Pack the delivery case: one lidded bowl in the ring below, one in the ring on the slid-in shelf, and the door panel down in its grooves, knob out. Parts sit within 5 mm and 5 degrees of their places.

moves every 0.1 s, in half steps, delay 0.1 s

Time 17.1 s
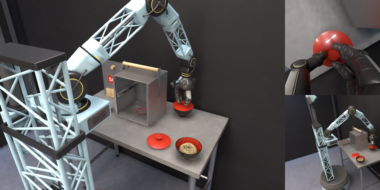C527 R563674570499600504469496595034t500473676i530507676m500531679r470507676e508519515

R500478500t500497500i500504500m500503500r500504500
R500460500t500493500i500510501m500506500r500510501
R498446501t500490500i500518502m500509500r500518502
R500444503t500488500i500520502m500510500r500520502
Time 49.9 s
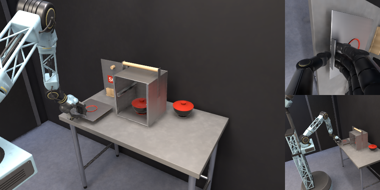C527 R393688560529585544547447570006t500484676i530512679m500513678r470512678e396526483

Rt500521491i500488495m500488496r500493496
Rt500529486i500484494m500484494r500488494
R500496500t500527486i500485494
R502482499503500497500
R501466494506500495500t500525486i500485493r500487494
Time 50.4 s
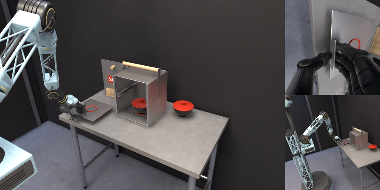C527 R393688560529585544547447570000t500487675i530510678m500511678r470512678e396526483

R498456481509500495500
R494456464509500495500
R493458438506500495500
R495462416e512456461
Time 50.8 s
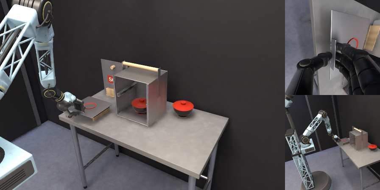C527 R392680555531582548545442568000t500488675i530511678m500511678r470512678e396520479

R510462406
R535460407
R560462419
R578464431
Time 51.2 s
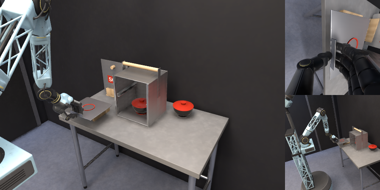C527 R397672535532581549545442568000t500488675i530511678m500511678r470512678e400509469

R587466439t500524487m500484493
R588466440
R591466441e552466431
R591466441
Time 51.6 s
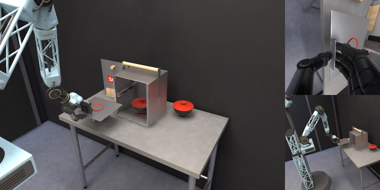C527 R415665522532581549545442568000t500488675i530511678m500511678r470512678e409500456

R591466441
R587466442
R583468444
R577472452
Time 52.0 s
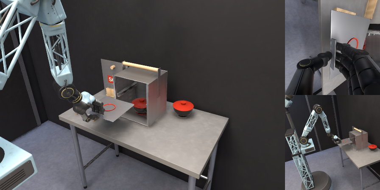C527 R435658510532581548545442568000t500488675i530511678m500511678r470512678e418493440

R558486470
R537502488
R517506499
hold
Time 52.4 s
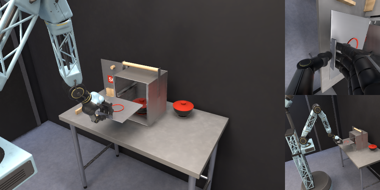C527 R446656504532582548545442568000t500488675i530511678m500511678r470512678e423491431

hold
R498498501
hold
R500498500503500497500t500523488r500485493
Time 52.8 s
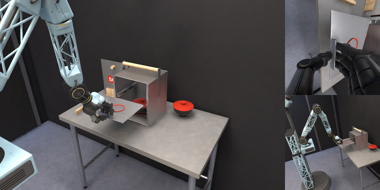C527 R446656505532581548545442568000t500488675i530511678m500511678r470512678e424491431

R503498503504502499500
R507502512506504501500
R515504521
R518502524504502499500
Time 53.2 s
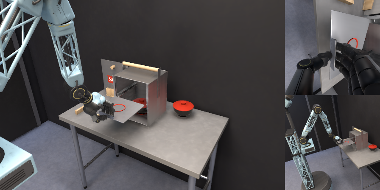C527 R447657507533581549546441566000t500488675i530511678m500511678r470512678e425492432

R518500524
R519500526e508510509
R517502527500500500500e506510511
R515504524498500501500e503510513
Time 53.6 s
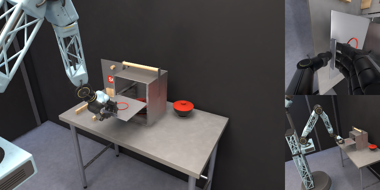C527 R451657511533580550547440565000t500488675i530511678m500511678r470512678e426494434

R515506521e501510514
R516506523e503510513
R520502527e504512515
R523500531e506512513
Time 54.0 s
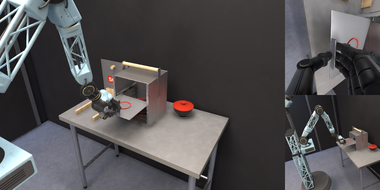C527 R454659518532581549547442566000t500488675i530511678m500511678r470512678e427497437

R526500538e507514515
R530500543503500497500e507516518
R532500549e507518521
R536498553e506520523
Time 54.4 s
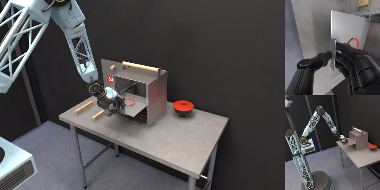C527 R460659526532581549547441566000t500488675i530511678m500511678r470512678e427499441

R540498555503500497500e504522527
R540498558e503522529
R539498556e503524529
R540498555e500524528
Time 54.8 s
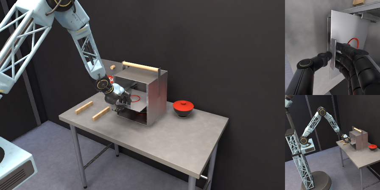C527 R468659539533580550546441566000t500488675i530511678m500511678r470512678e427504448

R540498555e497524531
R539498553e495526532
R533498546e496522527
R525500534e498518520
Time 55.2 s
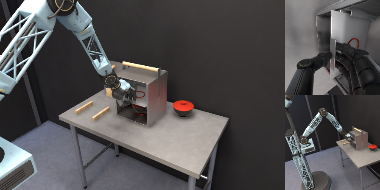C527 R475659549533580550546441566000t500488675i530510678m500511678r470512678e425509455

R520500525e501514514
R517500520e503512510
R513502513e505510506
R507502505e506506501
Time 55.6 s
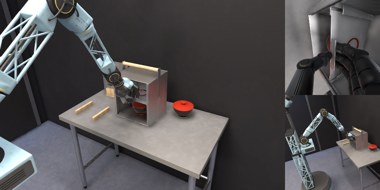C527 R480659556533580550546440566000t500488675i530511678m500511678r470512678e424511459

Rt500522489m500483492r500484492e507502496
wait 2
R502504499t500512495i500492497m500491497r500492497
R500506500t500501500i500499500m500500501r500500501
Rt500499500i500501500m500501500r500501500
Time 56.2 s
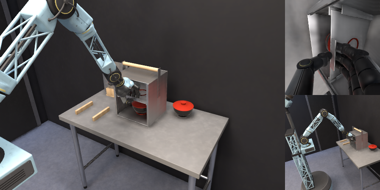C527 R480659556533580550546440566000t500487675i530511678m500511678r470512678e423512460

hold
R500506500500500500500t500499500i500500499m500500499r500500499
Rt500498500i500500499m500500499r500500499
Rt500494500i500505499m500505499r500504499
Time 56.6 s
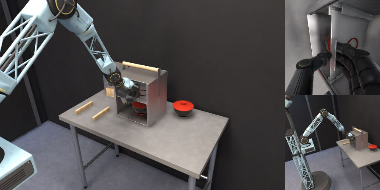C527 R480659556533580550546440565004t500486675i530513679m500513679r470515678e424512460

Rt500489500i500510499m500510499r500509499
Rt500484501i500513500m500512500r500512500
Rt500486501i500512500m500512500r500512501
R499500498t500493501i500505501m500505500r500505501
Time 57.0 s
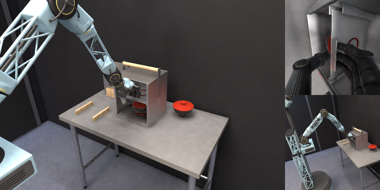C527 R480659556533580550546440565022t500477675i530521678m500522678r470522677e424513460

R494492492t500499500i500501500
R488478482t500498500i500503500m500503500r500503500
R474472462t500494500i500507500m500506500r500507500e496466467
R461478444t500491500i500510500m500509500r500510500e502460455
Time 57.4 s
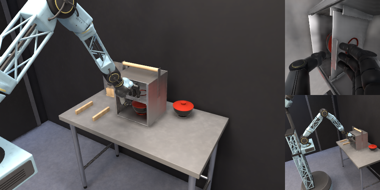C527 R479658554533580550546440565034t500470676i530527678m500527678r470528678e423510458

R452490433503506497500t500489500i500511500m500511500r500511500e507464452
R448496431507514496500t500488500i500511500m500512500r500511500e511470454
R454502442513520494500t500488500i500511500m500512500r500512500e511484470
R465506461518526493500t500487500i500512500m500512500r500512500
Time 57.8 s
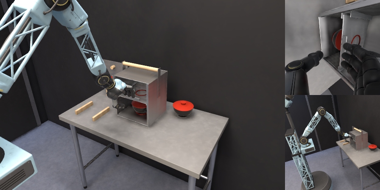C527 R469654541537578551548437561057t500459676i530539678m500539678r470540678e425503448

R472508476519528492500t500487500i500512500m500512500r500512500
R476508481521530491500t500487500i500512500m500512500r500512500
R484510477522528492500t500488500i500512500m500511500r500512500
R495512475523528494500t500488500i500512500m500511500r500511500
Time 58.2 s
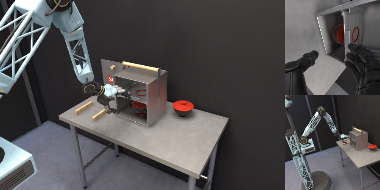C527 R463655534551568552555427541085t500445676i530553678m500554678r470554678e426504449

R510514474527526496500t500488500i500512500m500511500r500511500
R524518472529524497500t500487500i500511500m500512500r500511500
R544522469531518500500t500486500i500511500m500512500r500512500
R560524469534514503500t500487500i500511500m500512500r500512500
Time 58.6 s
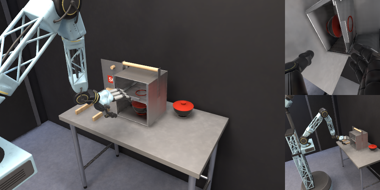C527 R464657529562558553558421519109t500433676i530566679m500565678r470566679e432511452

R575526469535510508500t500488499i500511499m500511499r500511499e593556462
R587528467536506509500t500489499i500511499m500511499r500511499
R597528467536504509500t500492501i500509500m500509500r500509500
R600530467537502511500t500495501i500507500m500507500r500506500
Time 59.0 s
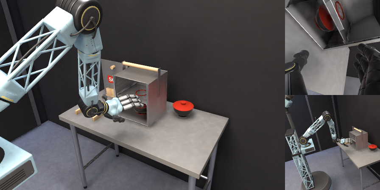C527 R480663522566546560563423490142t500417676i530581678m500582678r470582678e450522445

R601530468537500511500t500496500
R604530466537500511500t500497499
R603530467536500509500
R601530468536500509500
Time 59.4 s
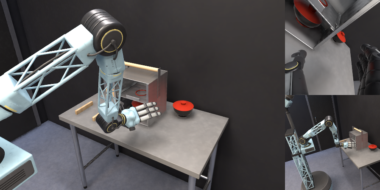C527 R502669516564534569568433470152t500411676i530588678m500589678r470589678e469536431

R600530477536500512500
R595528489536500515500
R586524510534500519500
R579522530531498521500
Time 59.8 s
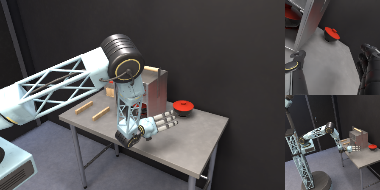C527 R523674512562521576573450454152t500410676i530588678m500589678r470589678e482553415

R570520551526498525500
R559518568523496528500
R549512581521496529500
R547512588517494530500
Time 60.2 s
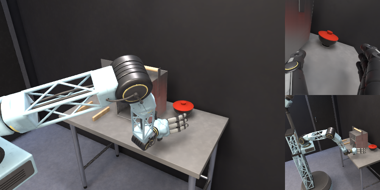C527 R537678522557516580581475447152t500410676i530588678m500589678r470589678e488567410

R544516585514494527500
R541522578511496520500
R534524563506498511500
R524522545501500504500
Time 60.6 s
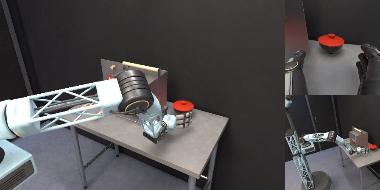C527 R546681540551516584586497448152t500410676i530588678m500589678r470589678e489580413

R513514525
R506508511
hold
R500500500
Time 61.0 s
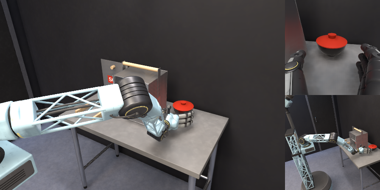C527 R550685547551517584586500448152t500410676i530588678m500589678r470589678e488586418

hold
R505500509
R511504522
R518506537500500503500
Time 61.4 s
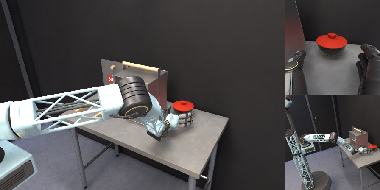C527 R550685547551517584586499448152t500410676i530588678m500589678r470589678e488586418

R525508546
R532506554
R531506557
R529504551
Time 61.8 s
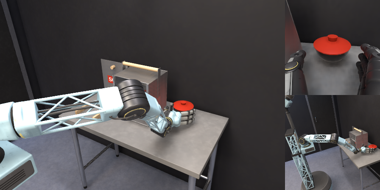C527 R555686557551517585586500449152t500409676i530588678m500589678r470589678e485592425

R524502542500500500500
R521500535
R517500527
R511500517
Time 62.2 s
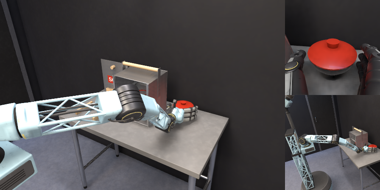C527 R560687566550517585586501449152t500409676i530588678m500589678r470589678e482600432

hold
hold
R500500500
Rt500501500
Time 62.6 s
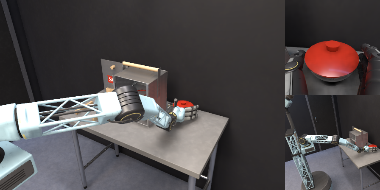C527 R562687569550517585586501449152t500409676i530588678m500589678r470589678e481601434

Rt500504500i500496500m500496500r500496500
Rt500507500i500492500m500492500r500493500
Rt500510500i500490500m500490500r500490500
Rt500510500i500490500m500490500r500490500
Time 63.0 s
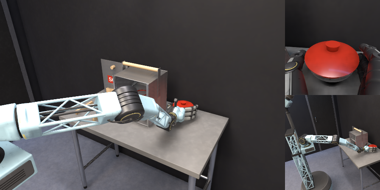C527 R562687569550517585586500449144t500415676i530582678m500582678r470583678e481602434

Rt500509500i500490500m500490500r500490500
Rt500507500i500490500m500490500r500490500
Rt500506500i500489500m500489500r500489500
Rt500493500i500489500m500501500r500489500
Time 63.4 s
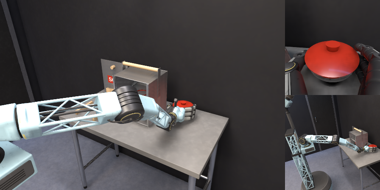C527 R562687569550517585586500449125t500424676i530570678m500572678r470570678e481602434

Rt500500501i500501500m500499501r500501500
Rt500507502i500501501m500496501r500501501
Rt500520502i500495501m500487501r500495501
Rt500519501i500492500r500492500
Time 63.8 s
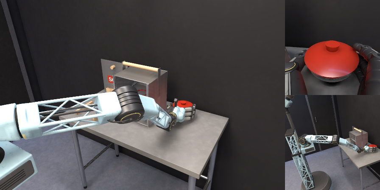C527 R562687569550517585586500449127t500422677i530566679m500572678r470566679e481602434

Ri500493500m500486501r500493500
Ri500496500m500482501r500493500
hold
Rt500515501
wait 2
R494482492
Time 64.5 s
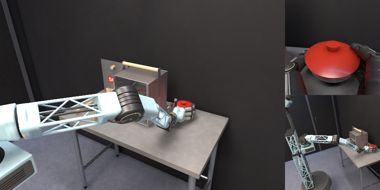C527 R562687569550517585586500449123t500426676i530558679m500572678r470563679e481602434

R488464482
R478450464
R465450448
R455454433500500500500
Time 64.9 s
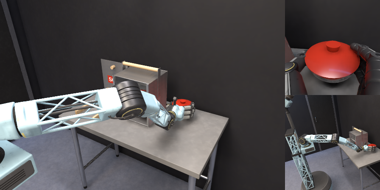C527 R559681565551517584586500448123t500426676i530558679m500572678r470563679e483593430

R446456422
R443458418500500500500
R443458418
R443458418502500499500
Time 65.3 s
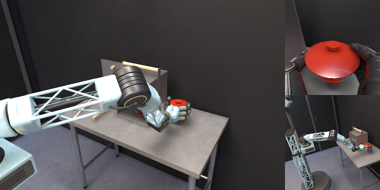C527 R549673549552518584585500448123t500426676i530558679m500572678r470563679e487575418

R443458418
R443458418501500502500
R441458416501500502500
R438458419
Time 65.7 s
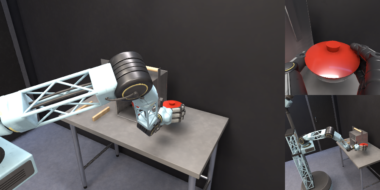C527 R537665531552518583585500447123t500426676i530558679m500572678r470563679e487560405

R435460424502500499500
R427458436
R415458448500502500500
R408458467
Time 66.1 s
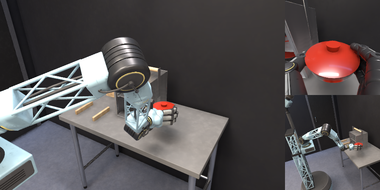C527 R523657514553518583584500446123t500426676i530558679m500572678r470563679e485547394

R400460489
R398466512
R396470528
R398474540
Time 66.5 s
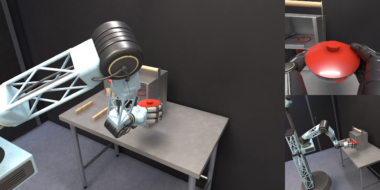C527 R503649510554518582584500445123t500426676i530558679m500572678r470563679e481538395

R400476549
R403476552
R404476553
R412478557
